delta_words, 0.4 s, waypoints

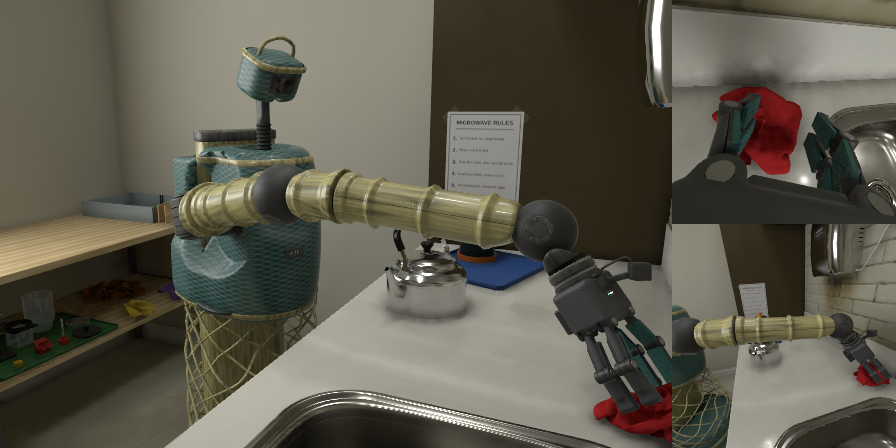R 392 346 636, 44 76 -48, -74 0 -68, 69. Camera 407, 0 21 98, 100 0 0

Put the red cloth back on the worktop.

R left 20 up 77 away 22 tipaway 0
